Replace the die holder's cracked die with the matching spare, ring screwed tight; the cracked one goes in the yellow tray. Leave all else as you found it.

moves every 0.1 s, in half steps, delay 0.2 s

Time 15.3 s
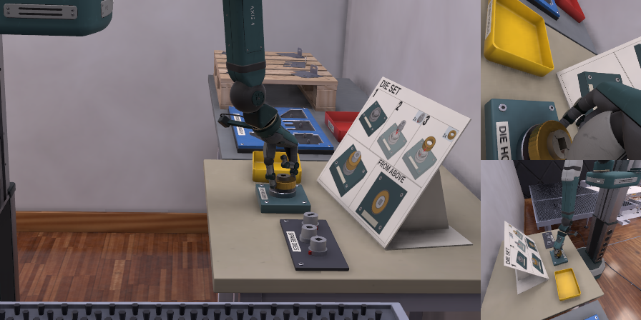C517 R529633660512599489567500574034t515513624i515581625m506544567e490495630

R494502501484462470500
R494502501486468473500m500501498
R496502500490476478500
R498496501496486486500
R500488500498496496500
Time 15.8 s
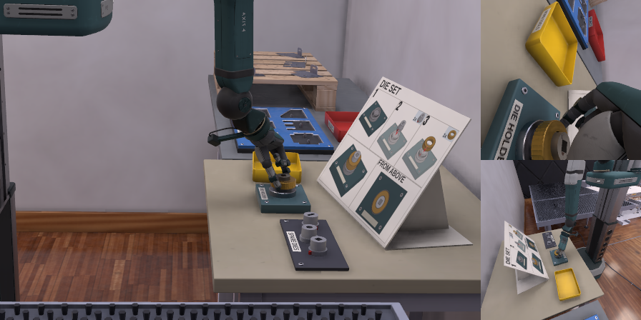C517 R529633660543589483537500593034t515513624i516581625m506544564e489498633

R502474499502504504500
R501460497504510509500
R494454487506514513500
R485456472504516514500
R468474449501512508500
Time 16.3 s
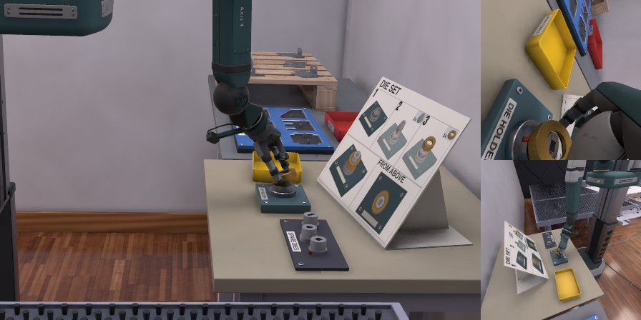C517 R529627660544588484535500594035t515513624i516581626m506545563e489490632

R452496427501510502500
R445508417500510500500
R447510416500510500500
R449518420500510500500
R454530428498508501500
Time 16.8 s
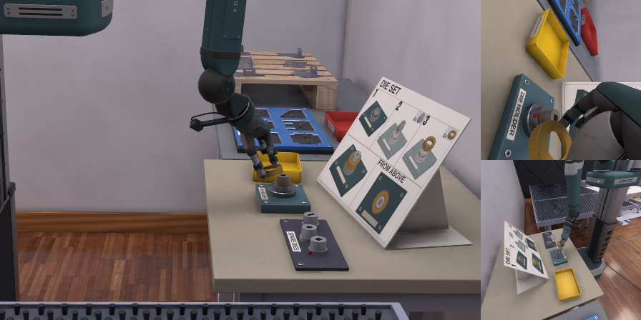C517 R517624643538591481545500589035t515514624i516581626m506545563e492487627

R471550451498506501500
R487564477
R496568491
R498560496
R499540498
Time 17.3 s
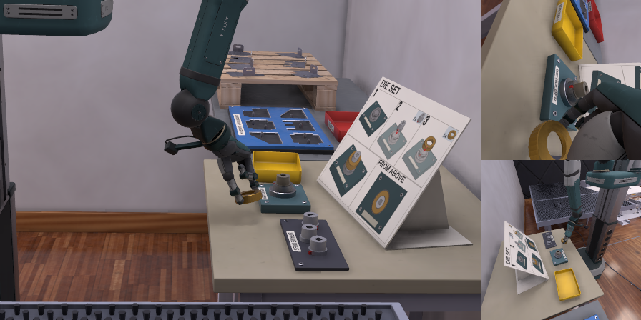C517 R509636630537591479550500587035t515514624i516581626m506545563e494502624

R500520500t500510499i500490499
R500508500t500503500i500497500
Rt500499500i500501500
Rt500497500i501503500
R500500500t500495500i500505500
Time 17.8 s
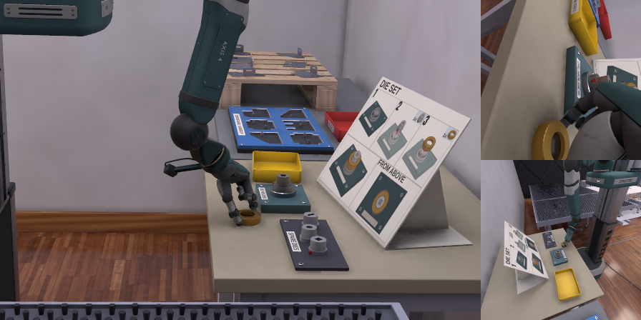C517 R509644630537590478550500587035t515513624i515581625m506545563e494508624

Rt500492500i500508500m500499505
Rt500494500i500508500m500499506
Rt500497500i500503500m500500506
Ri500499500m500500506
Rm500500505
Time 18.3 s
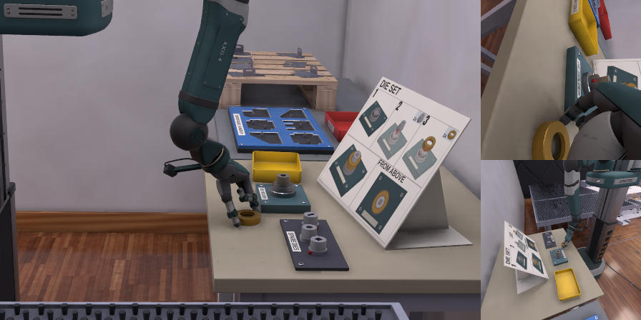C517 R508644630537591478550500587048t515505624i515591626m506544568e494508624

Rm500499504
Ri500499500
Rm500500501
R500498500t500497500i500503500
R500484500i500503500
R503464503503502501500t500505500i500496500
R513442514511516510500t500505500i500496500
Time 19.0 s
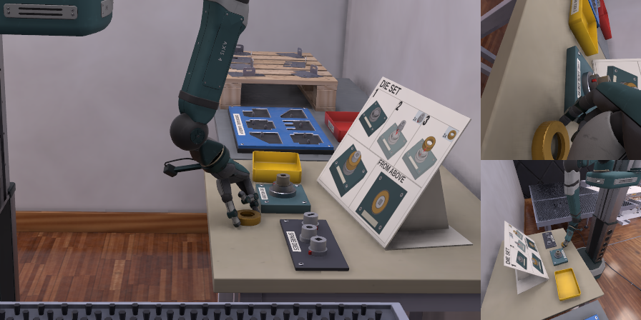C517 R508643630537591478550500587049t515504624i515590626m506544574e494507624

R526428528519530522500i500496500
R534424537527542530500t500504500i500496500
R539428542531550530500t500502500i500498500
R538450540536554526500t500506500i500494500m500500498
R535476535542556520500t500509500i500496500m500500501
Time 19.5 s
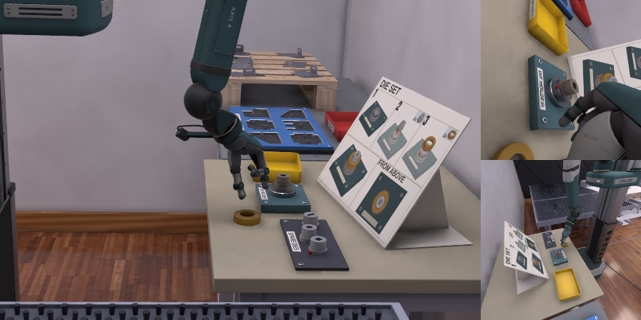C517 R514626637516598488570497571041t515509624i515585626m506544574e494485624

R533498529546556514500t500504500i500496500m500500501
R531510525549556511500t500503500i500495500m500500501
R529516524551554512500t500502500i500495500
R527518525553552511500
R528520527556550512500t501508499i501492499m500500497
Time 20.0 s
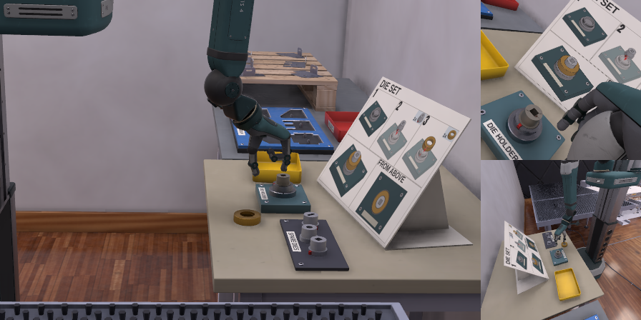C517 R521623646502598521595492529031t515515624i515579626m506544574e494486623

R526524528553544511500t500502500i500497500m500500499
R519528527536526508500t500499500i500501500m500500501
R511528524517510503500t500497500
R506526519504500500500m500500501
R504520514t500506500i500494500
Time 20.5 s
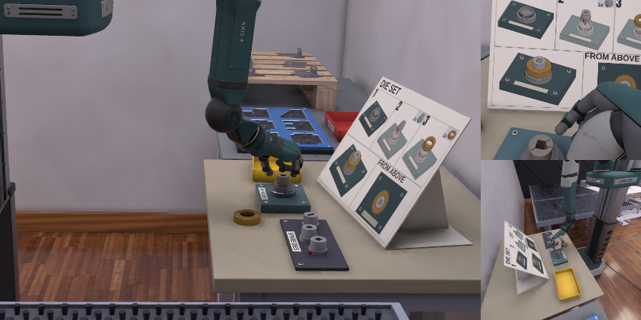C517 R528628655509579560599499486024t515520624i516573625m506543573e494500625

R501510506t500502500i500498500
Rt500506499i500494499m500500499
R500500500t500504500i500495500m499500500
Rm500500501
Ri500496500m500500501
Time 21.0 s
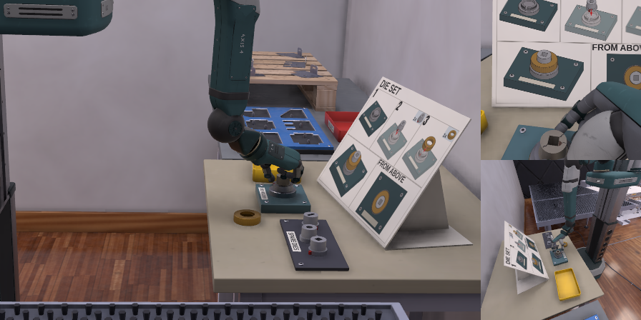C517 R529632659509578562599500486021t515522624i516571625m506543574e493505626

Rt500503500i500496500
Rt500499500i500499500
Rt500504499i500495499m500500499
Rt501509498i501490497m500500497
Rt501513497i502487496
Rm500500497
Ri501488497m500500497
Rt501513497m500500497
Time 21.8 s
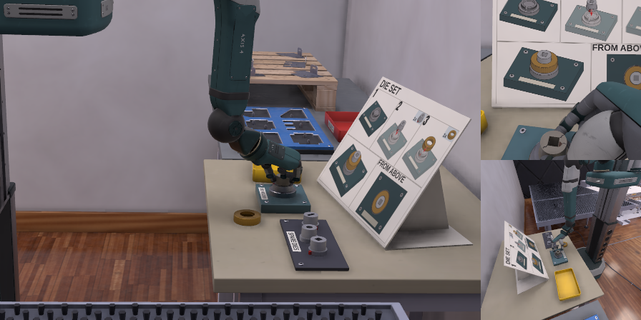C517 R529632659509578562599500486014t515526624i516565625m506543572e493505626

Rm500500497
Rt501512497m500500497
R500494500
R500484500m500500497
R501466502500500500500
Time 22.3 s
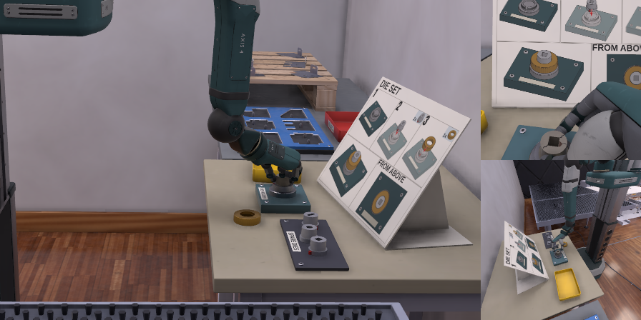C517 R529632659509578562599500486013t515526624i515566625m506544568e493505626

R500454509500498500500m500500497
R498464545500492500500
R498484584500486500500
R501496605500482500500t501512497m500501499
R500500607500482500500
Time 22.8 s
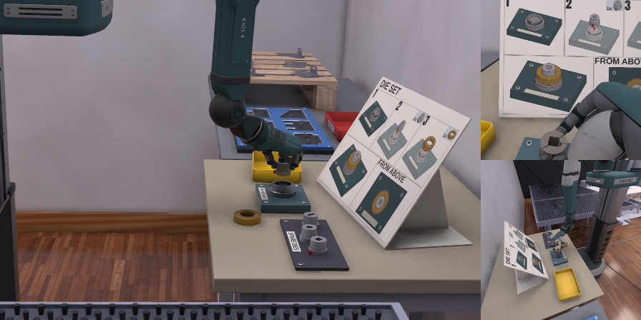C517 R529624665506578562600500491013t515526624i515566625m506544564e490498630

R499500606500484500500
R498502606500484500500
R498502606500486500500
R499506604500486500500
R498526584500490500500
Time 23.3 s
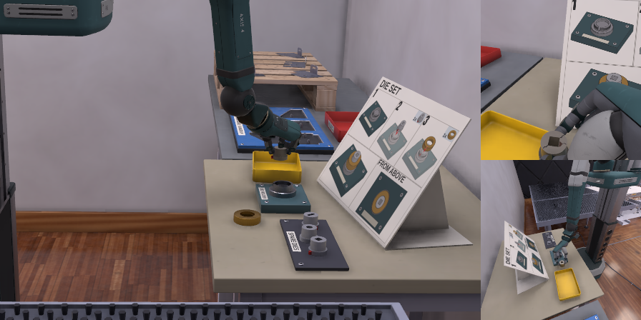C517 R529625695496578562600500506014t515527624i515566625m506545563e482503640

R499546562502492499500
R499562531
R499566507
R501548497
R503524497t501509498i502490497
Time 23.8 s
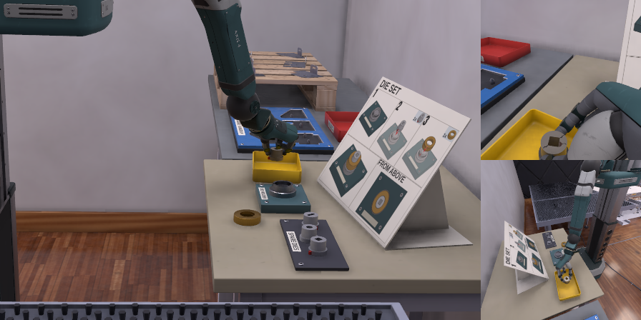C517 R528634712491578562599500514014t515527624i515566625m506545563e476517642

R503508497t500503499i500497499
Rt500499500i500501500
Rt500497500i500503500
Rt500495500i500505500
Rt500492500i500509500m500499505
